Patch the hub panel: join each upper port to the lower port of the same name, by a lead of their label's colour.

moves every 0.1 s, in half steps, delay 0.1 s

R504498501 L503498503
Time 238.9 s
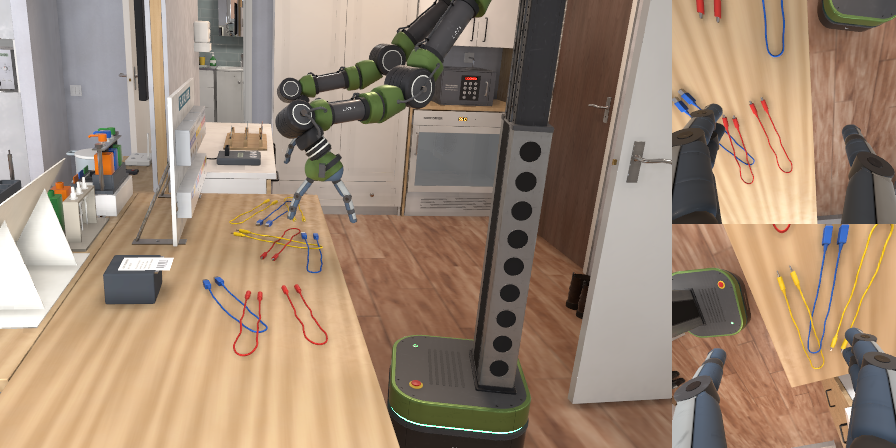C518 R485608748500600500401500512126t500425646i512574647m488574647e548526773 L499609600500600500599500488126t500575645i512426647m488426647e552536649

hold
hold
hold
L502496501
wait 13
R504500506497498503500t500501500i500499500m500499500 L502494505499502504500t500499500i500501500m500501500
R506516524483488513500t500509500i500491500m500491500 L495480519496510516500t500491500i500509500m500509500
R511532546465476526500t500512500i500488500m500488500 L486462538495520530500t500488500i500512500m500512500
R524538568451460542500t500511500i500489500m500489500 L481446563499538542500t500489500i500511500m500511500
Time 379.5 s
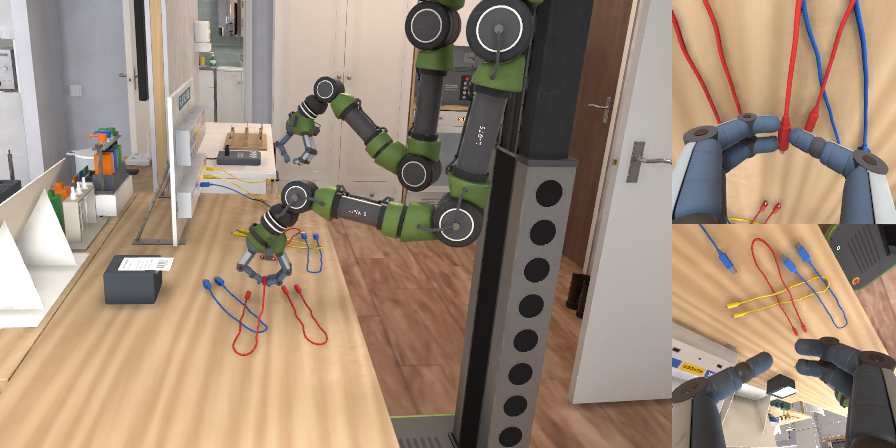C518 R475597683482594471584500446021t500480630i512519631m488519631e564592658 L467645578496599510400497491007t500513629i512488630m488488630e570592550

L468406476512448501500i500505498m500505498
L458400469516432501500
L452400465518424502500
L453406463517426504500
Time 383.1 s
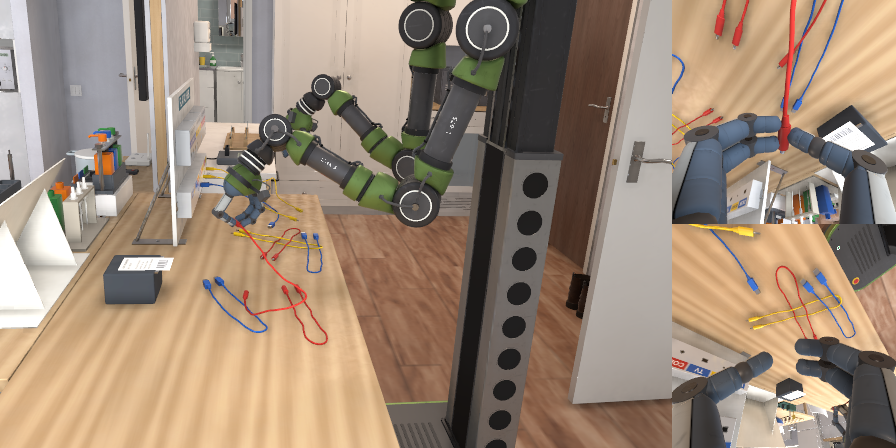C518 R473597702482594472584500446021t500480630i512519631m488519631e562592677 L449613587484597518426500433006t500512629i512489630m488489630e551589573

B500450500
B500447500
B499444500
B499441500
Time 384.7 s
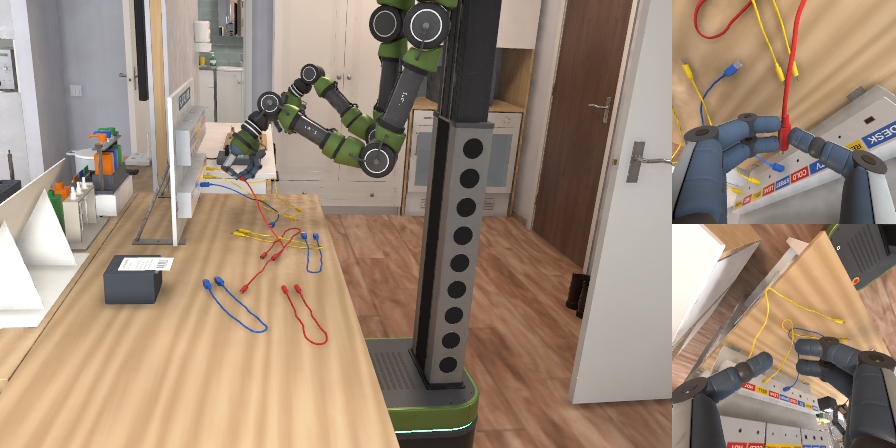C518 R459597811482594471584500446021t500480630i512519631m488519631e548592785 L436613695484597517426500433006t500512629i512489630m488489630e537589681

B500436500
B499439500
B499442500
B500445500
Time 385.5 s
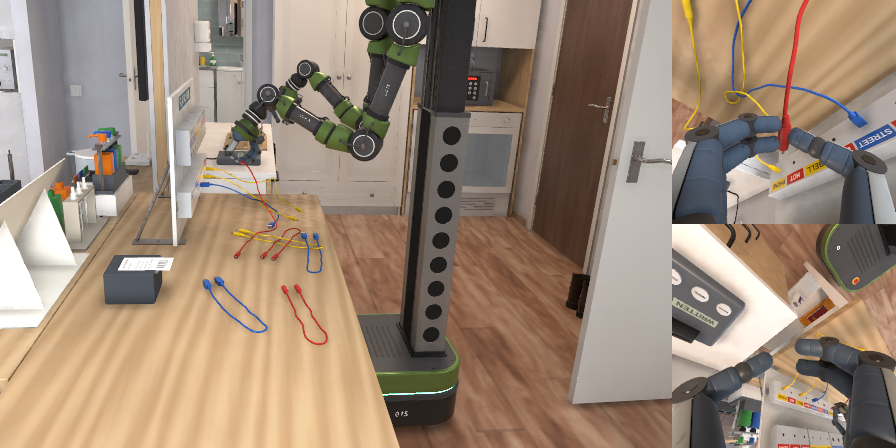C518 R453597862482594471584499446021t500480630i512519631m488519631e542592836 L430613747484597517425500433006t500512629i512489630m488489630e531589732

B500463500
B500468500
B500472500
B500477500
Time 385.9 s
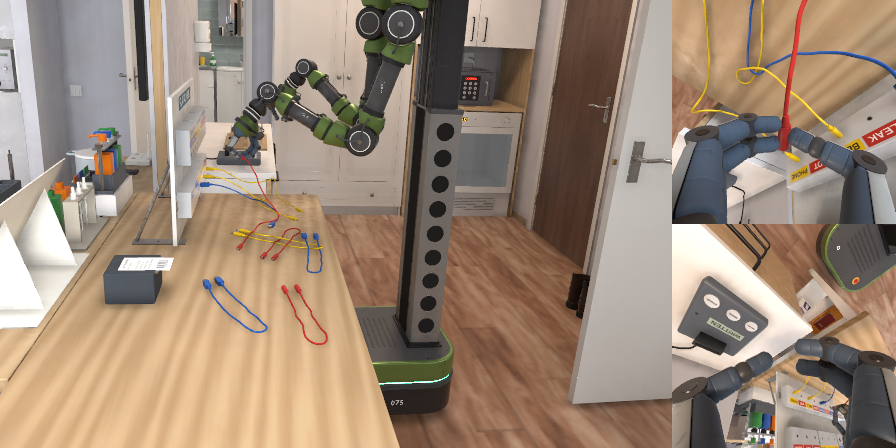C518 R451597880482594471584499446021t500480630i512519631m488519631e540592856 L427613765484597517425500433006t500512629i512489630m488489630e529589751

B500482500
B500488500
B500493500
hold
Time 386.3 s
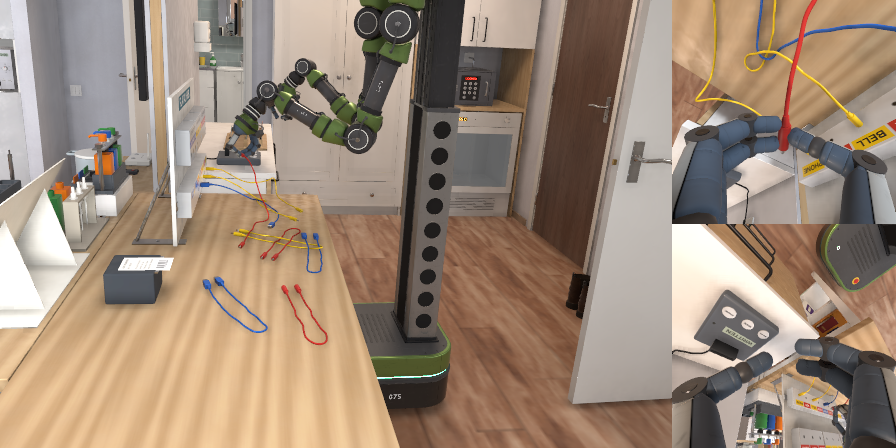C518 R450597887482594471584499446021t500480630i512519631m488519631e539592861 L426613771484597517425500433006t500512629i512489630m488489630e528589756

hold
hold
hold
hold
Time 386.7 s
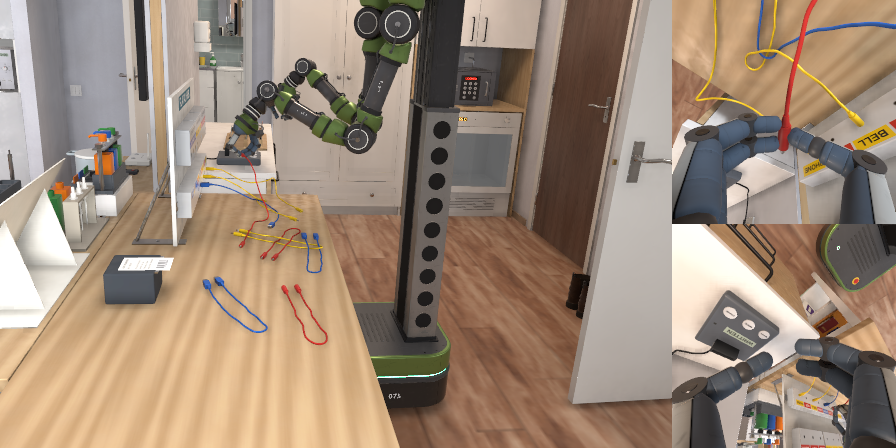C518 R450597887482594472584500446021t500480630i512519631m488519631e539592861 L426613771484597518425500433006t500512629i512489630m488489630e528589757

hold
L492516502498492499500
L482532502497482498500
L476542503494464494500
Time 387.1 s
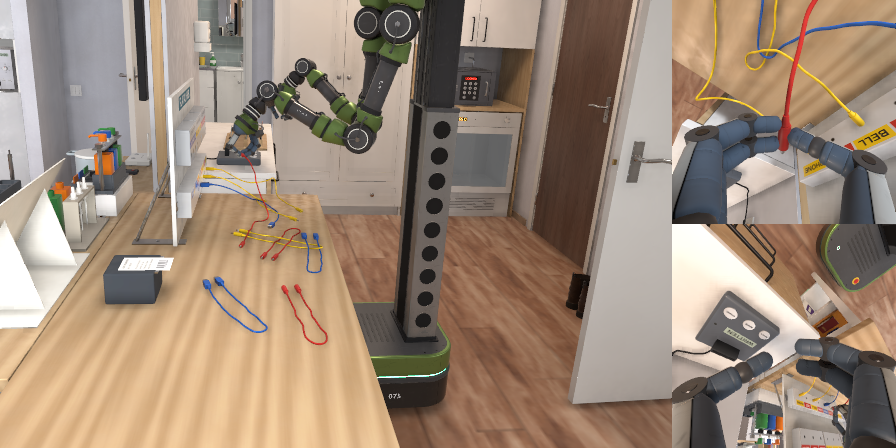C518 R450597887482594471584500446021t500480630i512519631m488519631e539592861 L426613772484597517426500433006t500512629i512489630m488489630e528589757

L476540503492446490500
L476532503492434487500
L478528504490428486500
L479524503491426484500
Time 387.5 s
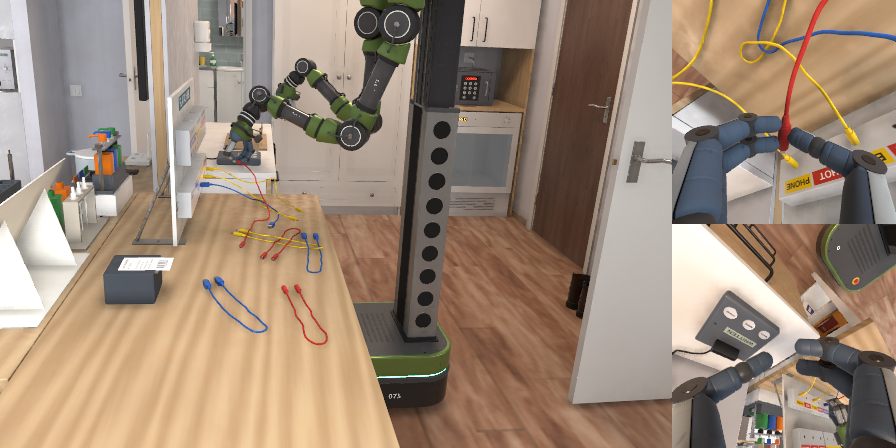C518 R450597887482594472584500446021t500480630i512519631m488519631e539592861 L422620772485598510445501417006t500512629i512489630m488489630e521586760

L477522502494424484500
L474520499495424482500
L468520498497426483500
L457520495497440486500t500494497i500506496
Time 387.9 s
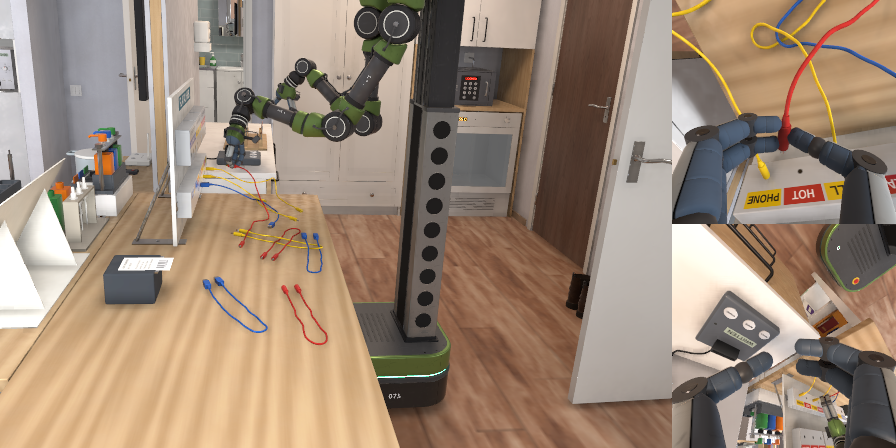C518 R450597887482594472584500446021t500480630i512519631m488519631e539592861 L418624773492600502483501401006t500512629i512489630m488489630e508580765

L448518494500458490500t500495498i500506497
L448514494499476494500t500494497
L458508494t500493496i500507496m500506497
L470504494t500492495
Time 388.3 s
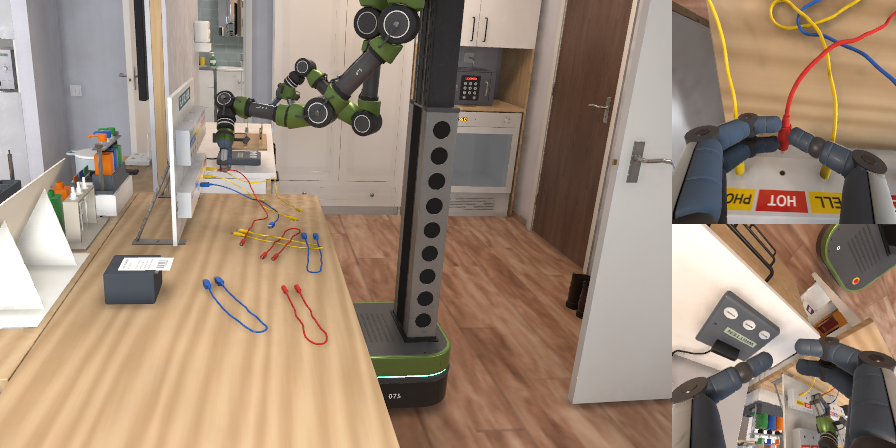C518 R450597887482594472584500446021t500480630i512519631m488519631e539592861 L411627772499600500510500401006t500512629i512489630m488489630e493569768

L482502495t500493496i500506497m500505498
Lt500495497i500505497m500504498
hold
hold
